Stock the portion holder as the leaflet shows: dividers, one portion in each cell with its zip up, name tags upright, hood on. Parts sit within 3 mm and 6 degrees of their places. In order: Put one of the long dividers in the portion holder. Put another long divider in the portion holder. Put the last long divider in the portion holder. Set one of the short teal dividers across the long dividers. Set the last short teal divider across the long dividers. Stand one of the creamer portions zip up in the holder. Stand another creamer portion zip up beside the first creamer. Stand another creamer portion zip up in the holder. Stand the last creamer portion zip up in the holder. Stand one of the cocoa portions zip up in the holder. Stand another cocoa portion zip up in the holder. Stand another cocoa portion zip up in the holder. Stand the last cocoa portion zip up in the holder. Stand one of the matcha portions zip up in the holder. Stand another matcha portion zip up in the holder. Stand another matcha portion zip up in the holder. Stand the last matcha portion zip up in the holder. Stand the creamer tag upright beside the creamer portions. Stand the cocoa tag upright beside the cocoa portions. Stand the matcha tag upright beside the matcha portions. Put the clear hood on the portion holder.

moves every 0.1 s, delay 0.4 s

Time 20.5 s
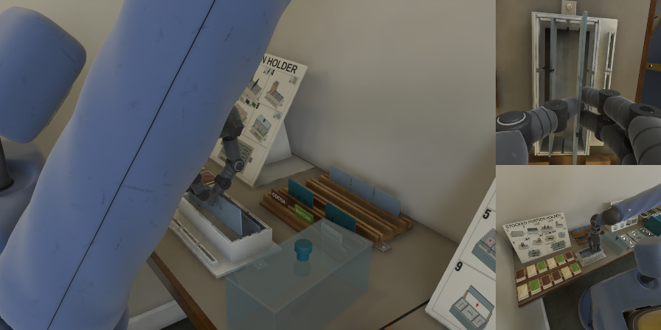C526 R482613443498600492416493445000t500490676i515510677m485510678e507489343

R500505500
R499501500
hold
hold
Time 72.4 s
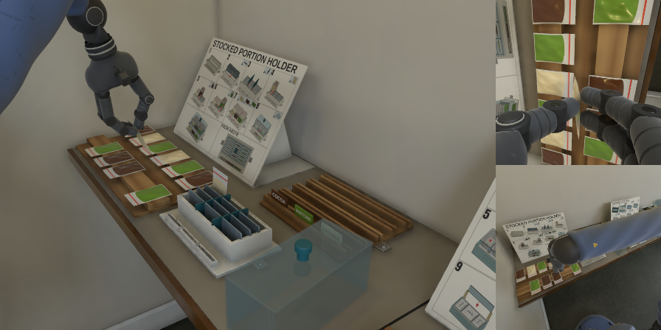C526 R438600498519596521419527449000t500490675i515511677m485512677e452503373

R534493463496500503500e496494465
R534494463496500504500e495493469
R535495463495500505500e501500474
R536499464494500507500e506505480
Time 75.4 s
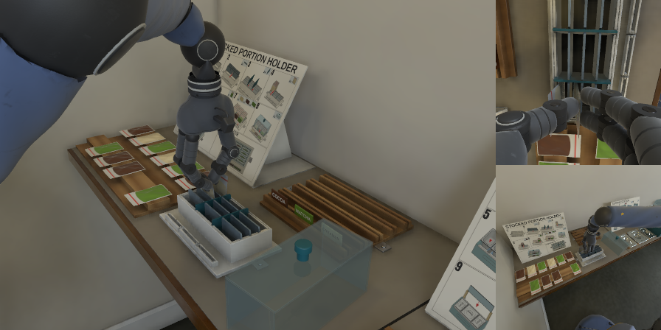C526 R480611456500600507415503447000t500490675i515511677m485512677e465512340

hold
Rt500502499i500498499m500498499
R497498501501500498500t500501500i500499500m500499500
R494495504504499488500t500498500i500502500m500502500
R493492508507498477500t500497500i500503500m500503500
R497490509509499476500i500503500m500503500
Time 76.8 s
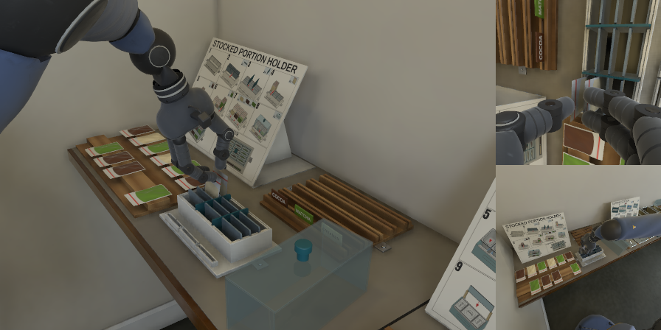C526 R482607461534592522423540450010t500483676i515515678m485516678e459507335

R480495535494500510500t500480500i500520500m500520500e496495548
R476501542495500507500t500475500i500526500m500526500
R476504541496500505500t500475500i500525500m500526500
R477508538498500503500i500518500
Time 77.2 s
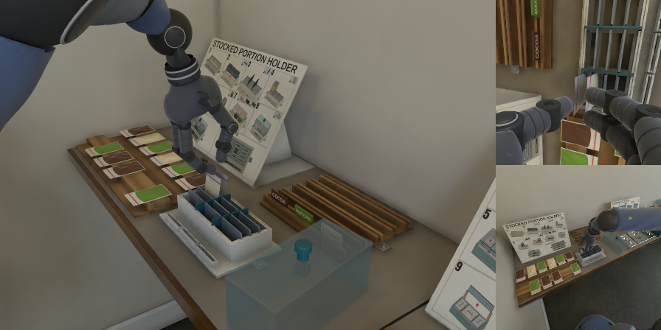C526 R480602464519597513419523447019t500478677i515520678m485520678e458506343

R478511536499500502500
R478512536e498506537
R478514537500500501500m500501500e497507537
R478513536500500502500e498509537
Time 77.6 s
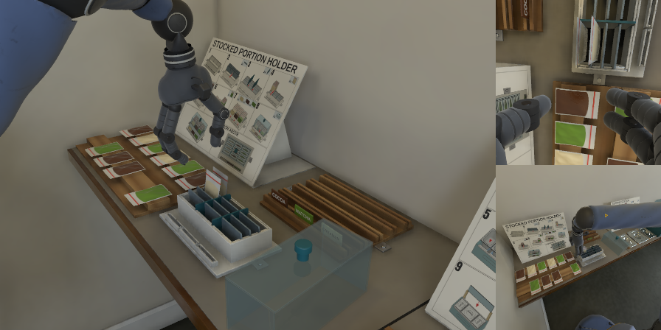C526 R470605481511599506417513446076t500450677i515548678m485548678e456505365

R478514535
R479513535500499501500
R478513536499499501500
R478513536499500501500
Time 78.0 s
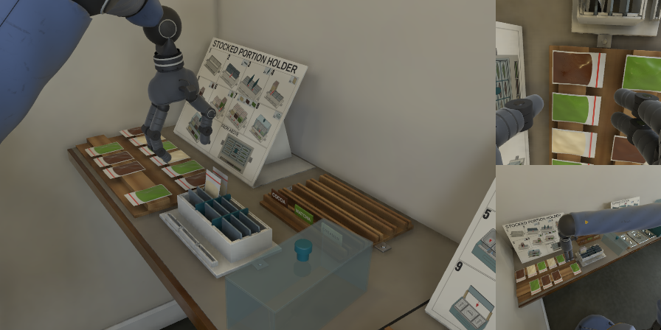C526 R461611497509599505417510446082t500447677i515552678m485551678e454508382

R479513533500500501500e492511534
R487508520
hold
R500498500
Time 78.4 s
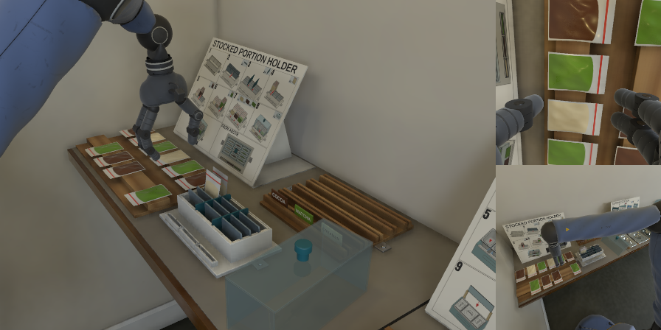C526 R451617512507600503417508445082t500447677i515552678m485552678e451512399

hold
R499500500
R498506500500500501500
R498512499
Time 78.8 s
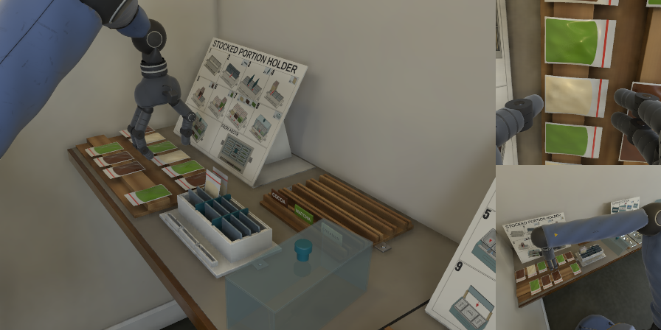C526 R448619517506600504417507445082t500447677i515552678m485552678e449514403

R499513499
R499511500
R498507500
R499503500
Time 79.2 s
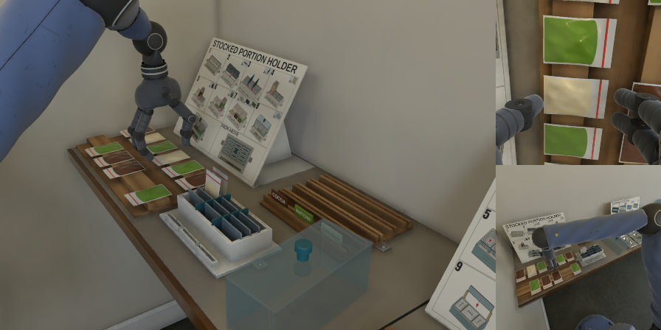C526 R448622517505600504417507445082t500447677i515552678m485552678e451515404

R500501501t500504500i500497500m500497500
R501500502t500506500i500496500m500496500
R501499502
R500499502500500499500t500506500i500496500m500496500
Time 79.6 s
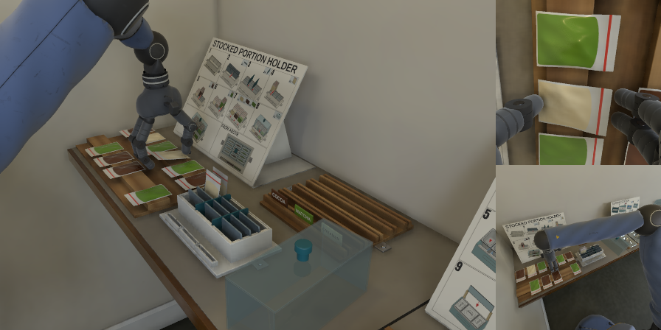C526 R448626517505600504417507445083t500446677i515552678m485552678e452517404

R500499501t500505500i500496500m500496500
R501499501501500499500t500505500i500495500m500496500
R501499501501500499500t500505499i500495499m500495499
R501499502501500498500t500505499i500495499m500495499
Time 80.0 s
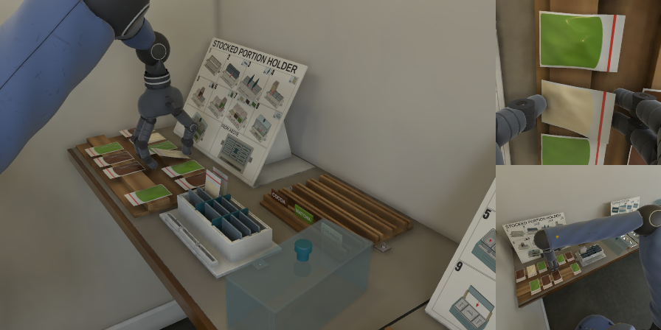C526 R449626518506600504417507445074t500451677i515548678m485548678e452517405

R501498502502500497500t500505500i500496500m500495500
R500497501503500495500t500505500i500496500m500496500
R496494498507500489500t500505500i500495500m500495500
R492492496511501483500t500502500i500498500m500498500e491483485
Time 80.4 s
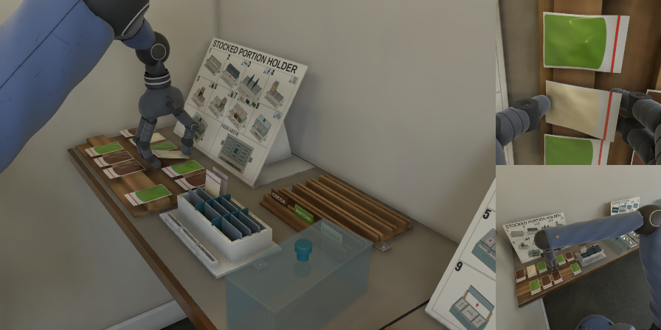C526 R450626518508600505417509445063t500457676i515542677m485542677e452517404

R491492495511501482500t500504500i500496500m500496500
R492494497509500486500t500504500i500496500m500496500
R496497499
Rt500500501i500501500m500500501
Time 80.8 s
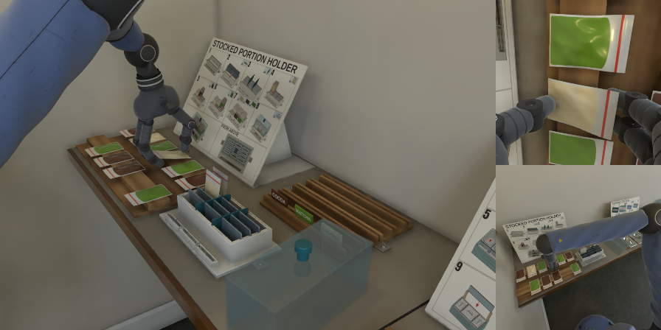C526 R450624518523596515420527447053t500462676i515538678m485538678e450513400

Rt500503500i500498500m500498500
Rt500499500i500501500m500501500
Rt500503499i500498500m500497499
R497498499502500496500t500503500i500496500m500495500
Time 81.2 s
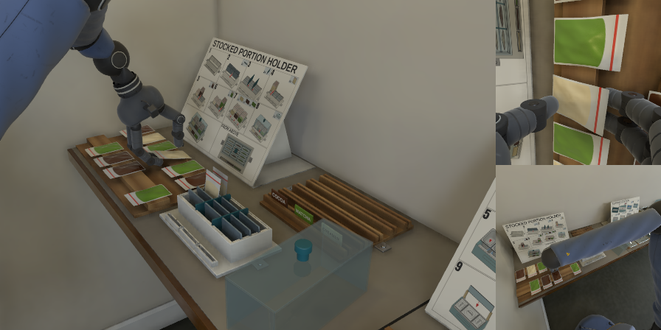C526 R448623517534591523424541450047t500465676i515535677m485534678e448509398

R493497496506500489500t500504500m500496500
R492497495506500489500t500504501i500496501m500496501
R494499497t500504500i500496500m500496500
R497501499501500499500t500505500i500496500m500496500
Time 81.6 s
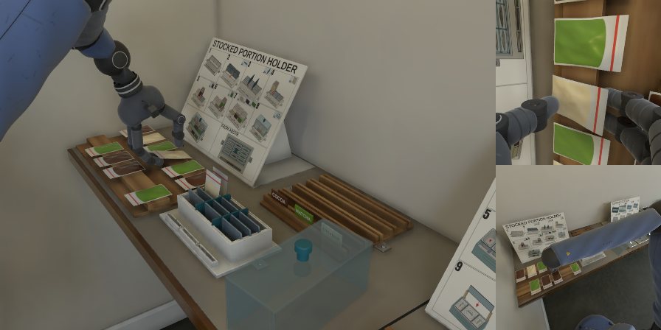C526 R448622517536590524425543451043t500467676i515533677m485533677e447508397

R497502499t500505500i500494500m500495500
R496501498t500505500m500495500
R496501499t500505500i500496500m500495500
R496501499t500505500i500495500m500495500
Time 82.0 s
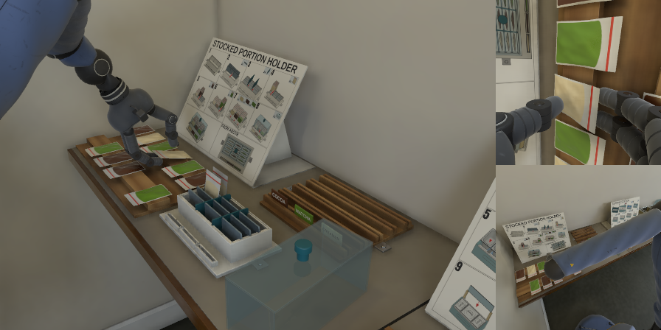C526 R446622516544585529429553453034t500472677i515529678m485528678e444506397

R496501499t500505500i500495500m500495500
R496500499t500505500m500495500
R496500499t500505500i500495500m500495500
R497500499t500505500i500495500m500495500
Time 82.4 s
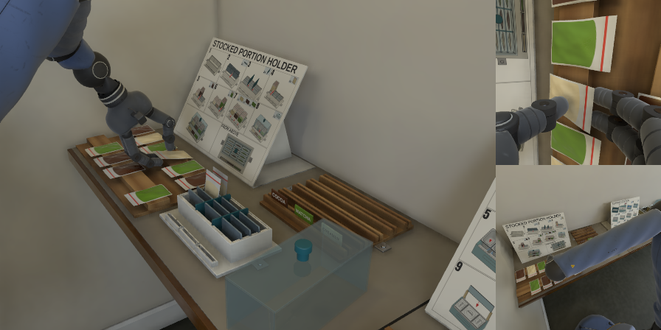C526 R445623515544585529429553453022t500478676i515523678m485522678e444506397

R498499499t500505500i500495500m500495500
Rt500499500i500495500m500498500
R499497500t500502499i500499499
R500496501499500501500t500505498i500498499m500497499
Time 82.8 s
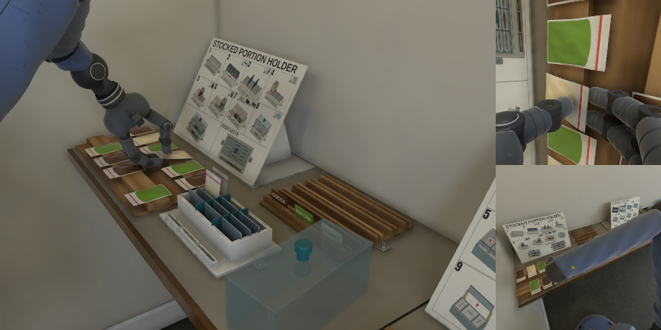C526 R444624514544585529429553453011t500484677i515518678m485517678e444506397

R500494502t500509497i500497498m500495498
R501491502499500501500t500508497i500495499m500494498
R503488503499500501500i500494498m500494497e499498496
R506485505499500502500m500494498e500498496
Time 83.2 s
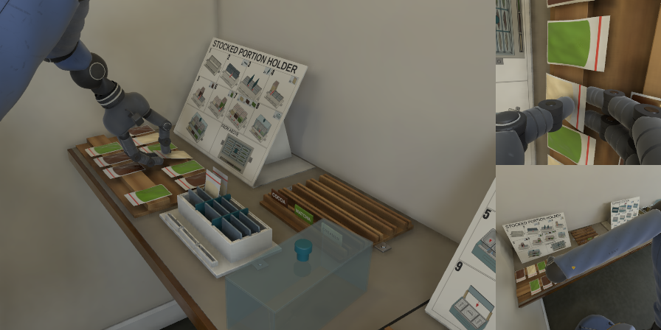C526 R444623514544585529429553453008t500485676i515516678m485515678e444506397

R508484507498500503500e502500497
R508479506496500506500t500505498e502500497
R504472503494500509500m500497499
R500475501495500508500
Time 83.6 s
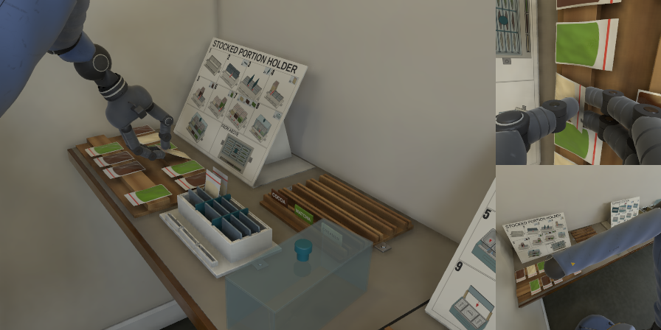C526 R446618515542586528428550452001t500489675i515513677m485512677e444505395

R498488501
hold
hold
R499499500
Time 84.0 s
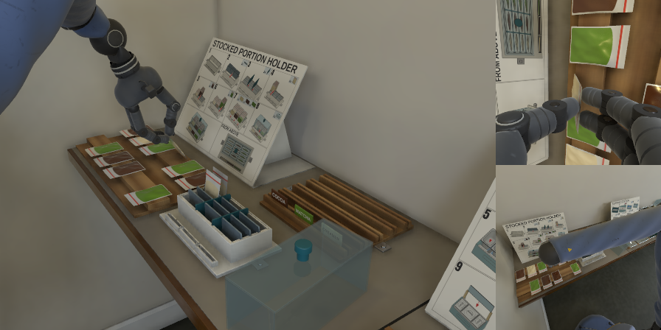C526 R448609517532592522423539449000t500490675i515512677m485511677e444504394

hold
hold
R499499500
hold
hold
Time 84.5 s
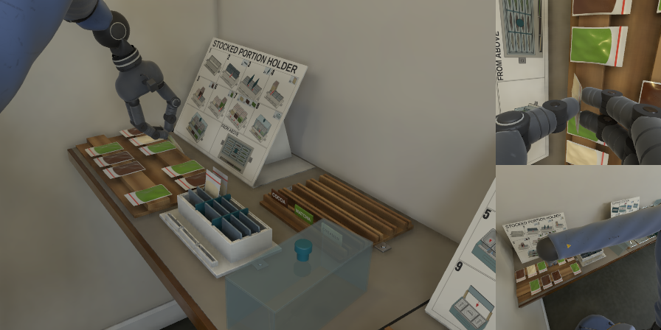C526 R448608517532592521423538449000t500490675i515512677m485511677e443504394

R500498497499500501500
R507489481498499503500
R514479464497499505500
R518473455496500506500e509492457
R518474455495500506500e506492460
R517474456495499506500e505494461
R518475456495499507500e504495463
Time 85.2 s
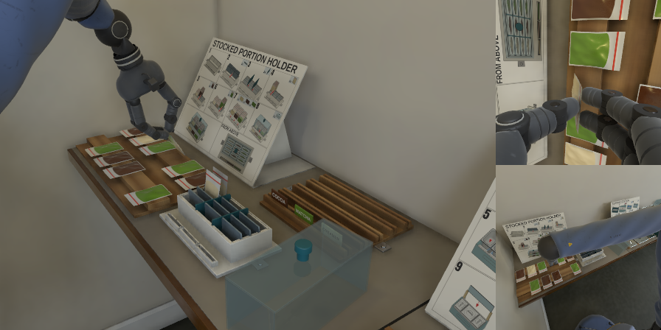C526 R451606511529594519422535448000t500490675i515512677m485511677e447503385

R519477454494500507500e494489464
R518480453494500507500e487485466
R518486452494500507500e492491468
R520496451494500507500e502500471
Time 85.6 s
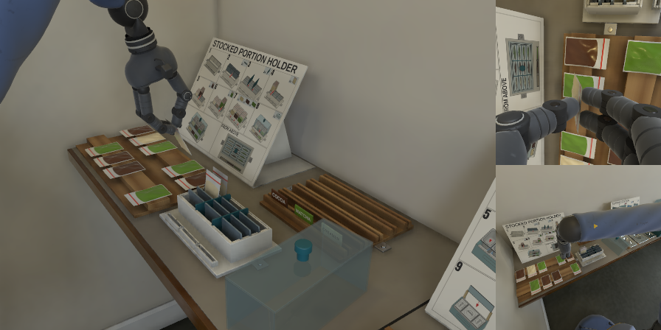C526 R459595492520597514420525445000t500490675i515512677m485511677e449500367

R521517452494500508500e514510474
R518532456494499508500e520515478
R511523472
R503503489498500501500
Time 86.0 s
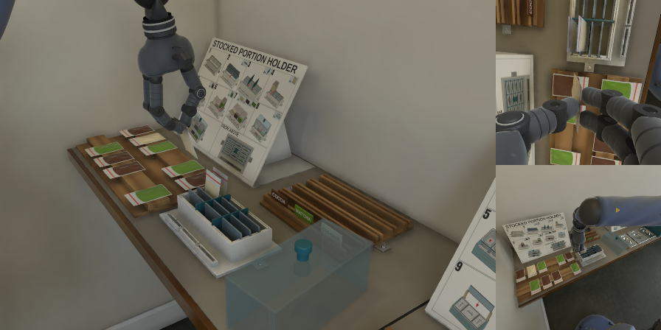C526 R467588471510599507418512444000t500490675i515512677m485511677e446496351

R498494499
R498496501
hold
hold
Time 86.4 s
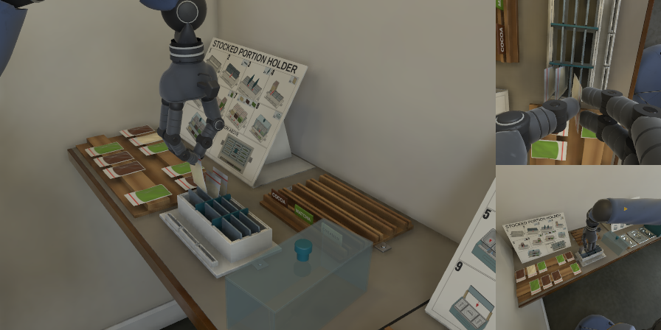C526 R474597455501600501418502442000t500490675i515512677m485511677e452500344

R499504501499500500500
R499510501499501500500i500497499
R500513500
R501512499
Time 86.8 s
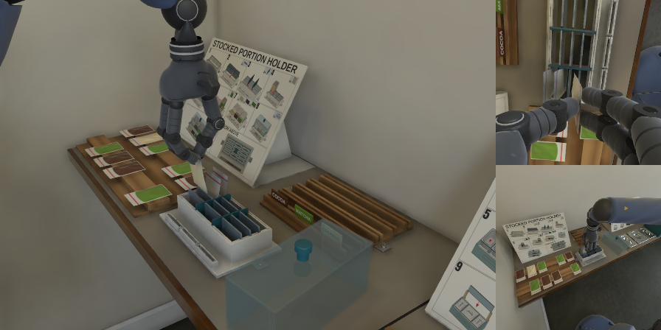C526 R474596455501600500418501443000t500490675i515512677m485511677e451500344

R501514500
R500518501
R500521501
R500519501
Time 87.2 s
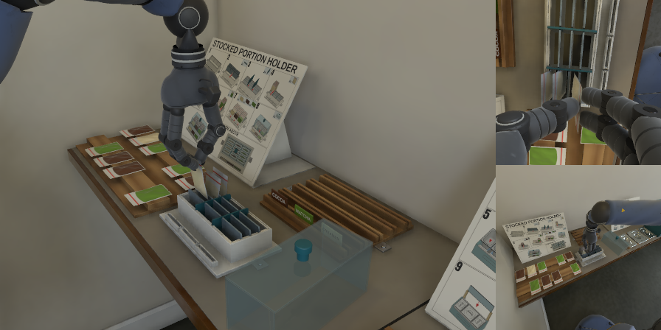C526 R474601455501600499418501443000t500490675i515512677m485511677e454502345

R499511501e505505501
hold
hold
hold
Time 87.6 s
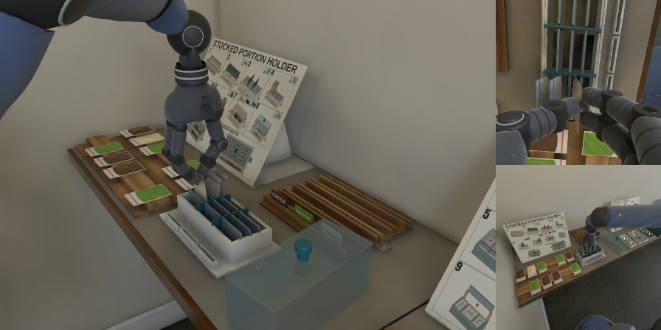C526 R475609455501600499418501443000t500490675i515512677m485511677e459506346

Rt500503499i500498499m500498499
R498498500501500498500t500501500i500499500m500499500
R497495499508501489500t500499500i500501500m500501500
R497491500514502479500t500498500i500503500m500502500
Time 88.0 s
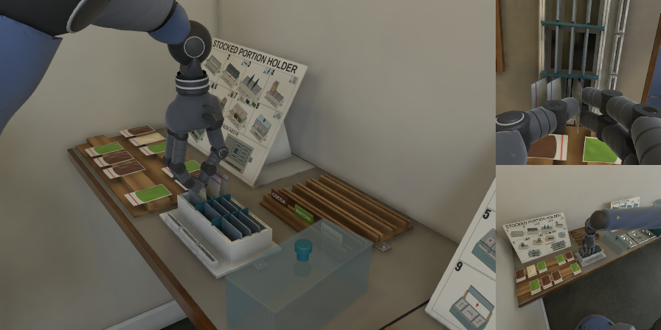C526 R475611455501600500418501443000t500490675i515512677m485511677e458506346

R501490502516502477500t500498500i500503500m500503500
R505491506513501481500e494497478
R506496506507500489500t500497500
R504497505503500496500t500496501i500501501m500502501
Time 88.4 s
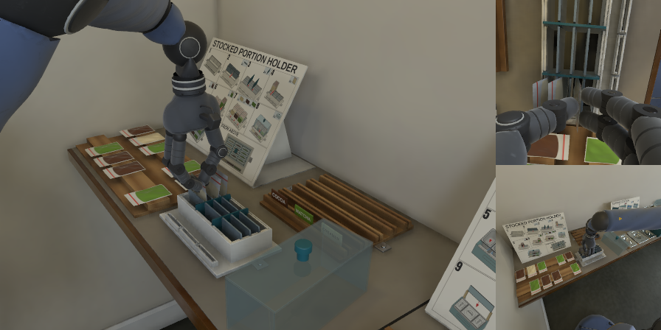C526 R475610455512599507418514445001t500488676i515512677m485512677e457505337

R502497502i500501501m500502501
R500495500499500501500i500501501
R500488500495500508500t500498500
R499483505491500514500t500495500i500504500m500505500
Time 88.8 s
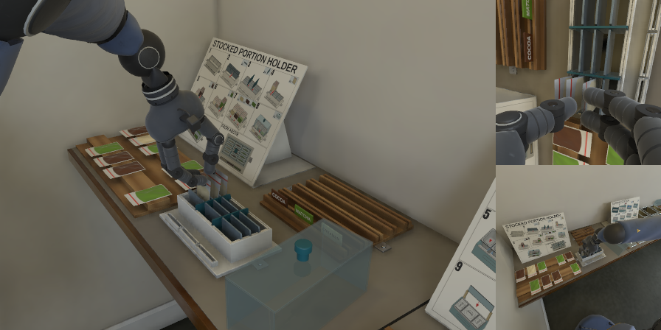C526 R477608458534592521424540449006t500486676i515515677m485514677e455504333

R491487522492500513500t500487500i500512500m500513500e498495537
R480494539494500509500t500480500i500520500m500521500e496494550
R474500545495500506500t500475500i500526500m500526500e496497554
R475503544497500504500t500475500i500526500m500525500e497500550
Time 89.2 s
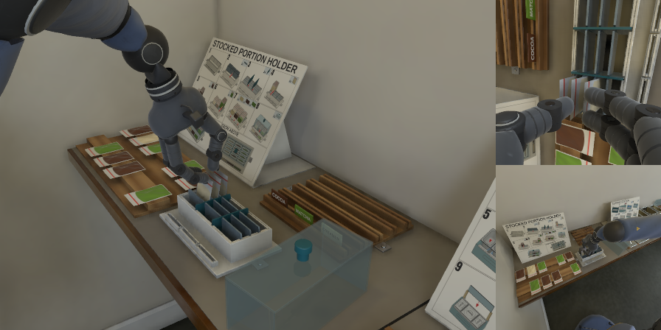C526 R478604458527595517421532448011t500483676i515516678m485516678e455504336

R477505542499500503500e498502545
R477507541499500502500
R476508541
R476507541500499501500
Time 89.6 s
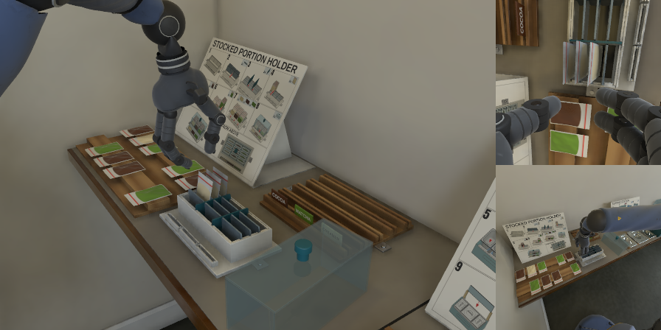C526 R470603473514599508417516446056t500460677i515538678m485539678e452501358

R477508540
R477508541500500501500e492507541
R477508541e489507542
R477508541500500501500e489509541
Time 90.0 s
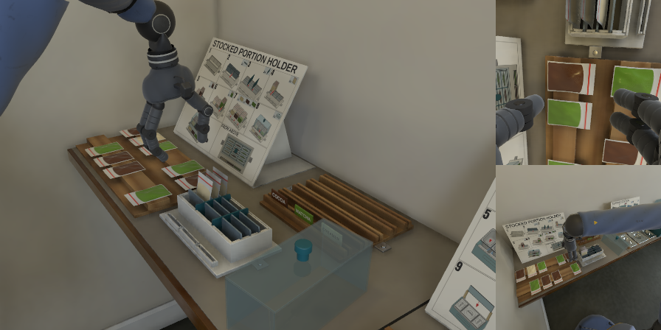C526 R460607491511599506417513446081t500447677i515551678m485551678e450503377

R477508540
R477508540500500501500
R477508541500500501500
R477508542500500501500
